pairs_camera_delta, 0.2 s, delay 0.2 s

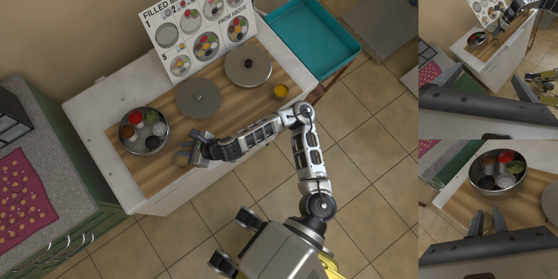R -95 33 979, -73 2 68, 22 -94 27, 22. L -178 387 671, 4 -67 74, 85 41 33, 110. Base. Camera 1888, 0 -28 -96

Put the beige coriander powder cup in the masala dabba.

R: position x=+4 y=+6 z=+24 rotation rx=+0.0 ry=+0.1 rz=+0.0 | base forward=+0 left=+0 turn_left=+0.0
